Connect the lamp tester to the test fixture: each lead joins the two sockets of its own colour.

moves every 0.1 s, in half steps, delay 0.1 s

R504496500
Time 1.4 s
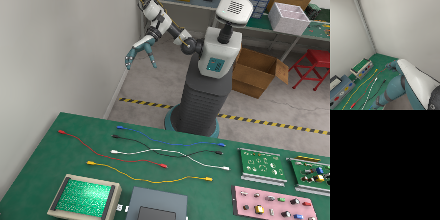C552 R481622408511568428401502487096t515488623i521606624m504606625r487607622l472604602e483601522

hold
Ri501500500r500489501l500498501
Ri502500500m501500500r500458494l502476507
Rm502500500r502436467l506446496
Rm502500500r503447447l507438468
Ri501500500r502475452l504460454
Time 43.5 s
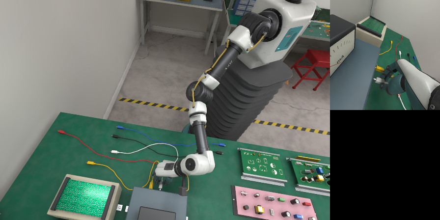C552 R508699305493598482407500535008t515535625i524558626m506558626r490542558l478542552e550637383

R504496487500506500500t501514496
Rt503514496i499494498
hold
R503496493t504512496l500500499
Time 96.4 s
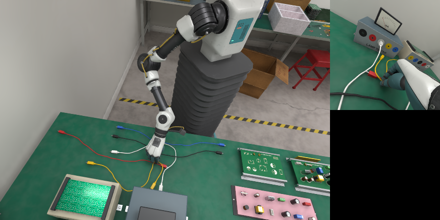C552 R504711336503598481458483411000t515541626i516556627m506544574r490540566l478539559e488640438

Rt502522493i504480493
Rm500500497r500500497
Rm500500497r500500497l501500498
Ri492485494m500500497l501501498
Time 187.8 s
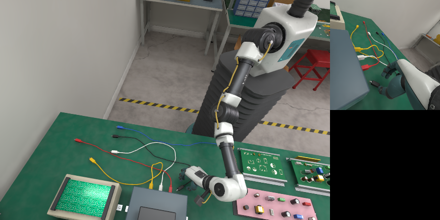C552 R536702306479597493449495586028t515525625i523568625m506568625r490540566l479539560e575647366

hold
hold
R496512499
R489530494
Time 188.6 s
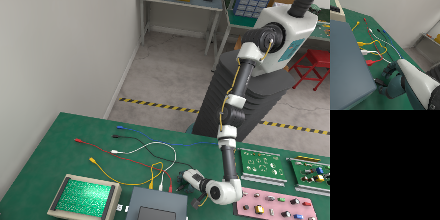C552 R534711305479598494450495586028t515525625i523568625m506568625r490540566l479539560e582643359

hold
hold
R501500506t500500499
hold
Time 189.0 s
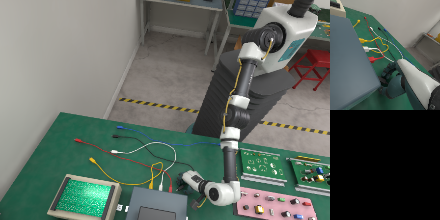C552 R534713305479598493449495586028t515525624i523568625m506568625r490540566l479539560e583642358

hold
Rt500511500i501489500m500489500
R501498508t502518496i499491498m500492498r500500499l500500499
Rt504537485i498481493m500483493r500500497l500500497
Rt507546471i496475488m499477487
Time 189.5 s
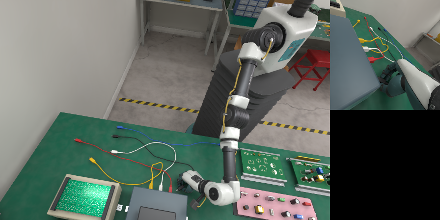C552 R534713305479598493449495586009t516537622i523561625m506561624r490540565l479539559e582643359

Rt505539477i496476489m499479489r500500497
Rt504531484i497479492m499482492r500500497l501501498
Rt503527487i498481493m500485494l501501498
Ri496483493r500500497l501501498
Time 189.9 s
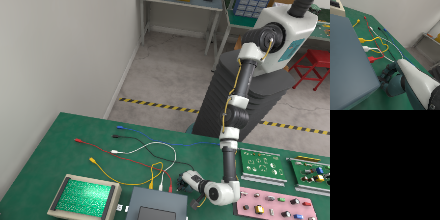C552 R534713305479598493450495586007t516538622i524559625m506559624r490540561l479540556e582643359

Rt503528486r500500497l500500498
R501494504500498500500t504533482i496481491m499483491l500500498
R500482502500496502500t505537478i495479489m499481489r500501497l500500498
R500466502501492504500t505536479i495479490m499481490l500501498
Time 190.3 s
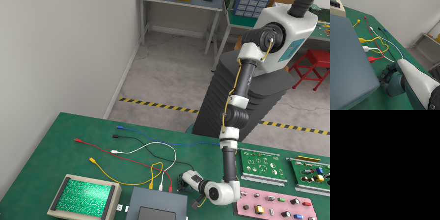C552 R534713305479598493448495586006t515538622i523559625m505559624r490540559l479540553e582644360

R500446502503486506500t504529485i498482492m500485492l500501498
R501438504503478508500t503528486m499486493r500501499
R498440502506470511500l500501499
R497448505507464515500t504536480i496479491m499481490r499501499
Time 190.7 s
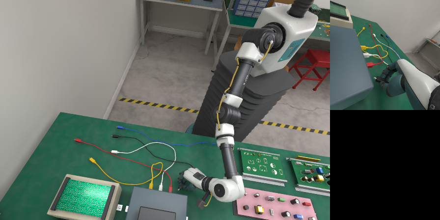C552 R534702305475596493438490578007t516537622i525559625m505559624r490541557l478542551e576648367

R496458513509462515500t506540477i494477490m500479489r499501499
R498464525509460517500t504534482i495481492m499482491
R502474555509460517500t503530486i495483494m496483493r500502499
R504486581507460515500t503527488i494484494m498485493
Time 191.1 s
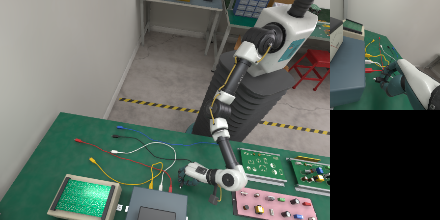C552 R533696309467594491421478558006t516538623i525559625m508559625r490542556l478542551e569654379

R507494594509462515500t503526489i496484494
R507498582506464513500
R505504548506472511500t502525489i497484494m499487494
R503508516505480507500t502523491i497486495m498488495
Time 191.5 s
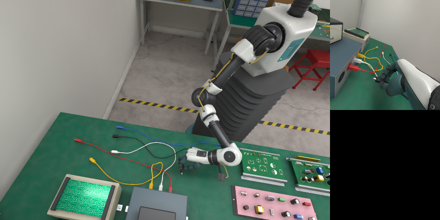C552 R534696324461591487412468536007t516537623i524559626m507558625r490543555l478542551e557656399

R504506497503490506500t501518493i497489496m499490496
Rt500513496i498491497m499493497
Rt500512497m500494498
R500496500500500500500t500511497i499492498m500495498
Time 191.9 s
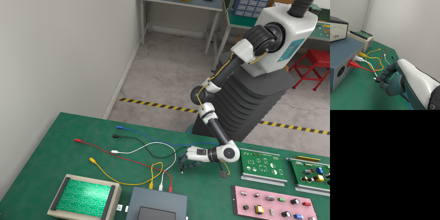C552 R534697324460591486412466532008t516535624i524558626m506558625r490543555l478542551e558657401

Rt500511497i499493498
R500498490502500500500t500509497i499494498m500496498
R497500470504500499500t500507498i499495498m500497499r500500501
R495502448508502499500t500505498i499496498m500498499r500499502l501499501
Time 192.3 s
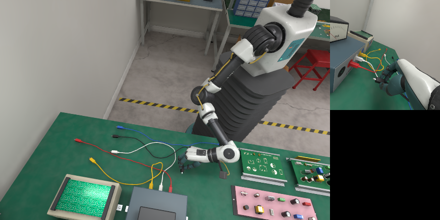C552 R534697322460591488412466532008t516534625i524558626m506558625r490543556l478542551e560657398

R492504432510502498500t500505499i499497499r500499503l501499502
R494504432t500506498r500499503l501499503
R496504442504500499500t500510497i499495498m500496498
R496502456t501515495i498492497m499494497r499500500l500499500
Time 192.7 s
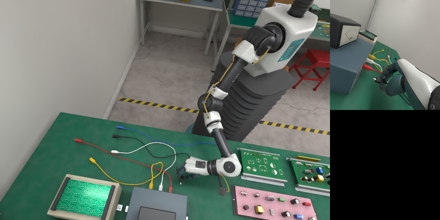C552 R532699309461592493411465531009t516534624i524558626m506558625r490542559l479541554e568657386

R496500466t501514496r500500498l500500498
R498500478
Rt501516495i499491497m500493497r500501498
Rl500501499
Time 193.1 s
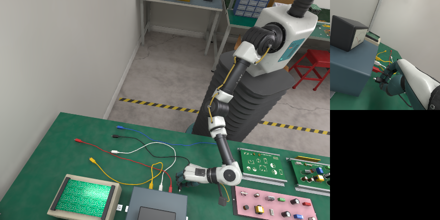C552 R531699304461592493411465531008t516535624i524558626m506558625r490542557l478541552e572656380

Rt501515495i499492497
Rt500513496i498492498m500494498
Rt500512496i498493498m500495498r500500499
R499494494498498500500t500511497i498494498
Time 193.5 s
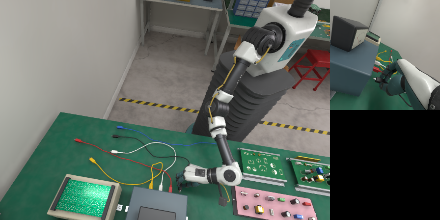C552 R531699304461592493411465531008t516535624i524558626m506558625r490543556l478542551e572656381

R498494488498496500500t500509497m500496498
R497494482498498500500t500508498i499495499
R499496482498502500500t500507498i499496499m500497499r500500501l501500501
R503496481496506501500l501499501
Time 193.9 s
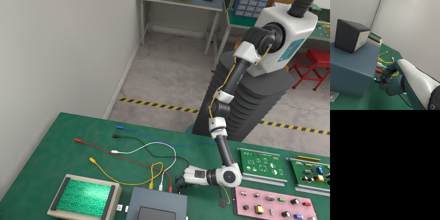C552 R530699301461592491411465530009t516534625i524558626m507558625r490543556l478542551e573655378

R503496485496508501500t500507498r500499502l501499502
Rt501506499i500497499m499497499r500499502
Rr500499502l500499502
Rr500500502
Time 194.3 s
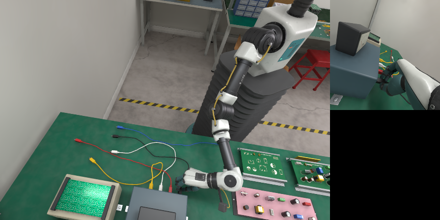C552 R530699300461592492413465534009t514534625i524558626m506559626r490542559l479541553e575654375

Ri499497499
Rt503504499m501497499l501500501
R503496493498502500500t502503499r500499502l501500502
R504498487494508501500i500497499m501498499
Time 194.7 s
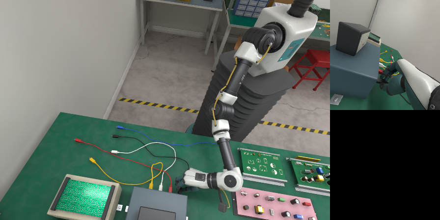C552 R530699300461592492413465535009t514534625i524558626m506559626r490542560l479540555e576654375

R505498483492514501500i500498499r500499502l500500502
R505498481492514501500t502503499m500497499r500500502
R507496482494510501500t503504499i499496499m500495498
Rt503508498i498494498m500491497r500500499l500500499
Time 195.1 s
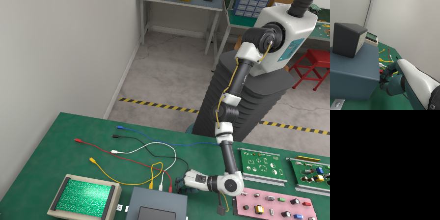C552 R530699298459591493417466544011t515535624i524559626m506563627r490541563l479540557e580652370

Rt503512496i498491497m500488495r500500497l500500498
Rt503516494i498488496m500485494
Ri498489496r500500497l501501498
Ri498488496r500501497l501501498
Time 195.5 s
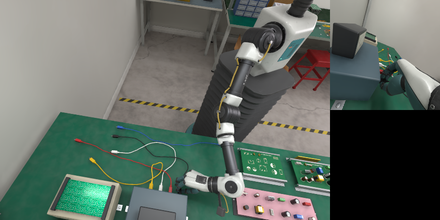C552 R530699298458591493417466544009t515537624i524559626m506563627r490541560l479540554e580651369

R504494487t504515495m500485494l501501498
R504494487500492498500r500501498l500500498
R502492487502488498500
R500492488502484498500t504514495i497489496r499501498l500501498
R500494488502486500500t504513495i497490496m500486494l500501499
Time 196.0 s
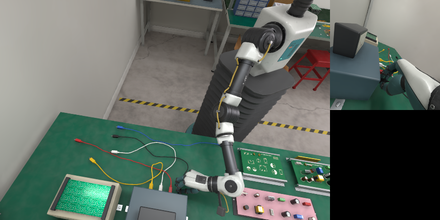C552 R530699298460591493415466541009t515537624i525558626m506562627r490542557l479541552e578652371

Rt504512496i497491497m500487495
Rt504512496i498492497m500488495
Rt504515495i498491497m500487494r500501500
Rt504517494i498490496m500486493
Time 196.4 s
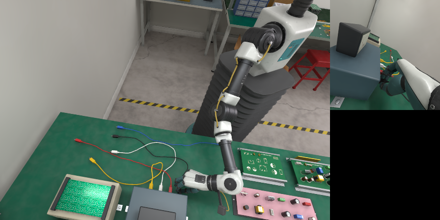C552 R530699298460591493414465537009t515536624i524558626m506562626r490543556l478542551e578653372

hold
R503494485t504518494i498489496m500485494
R505494483496500499500t505521492i498488496m499484493
R505494483496502499500t505522491
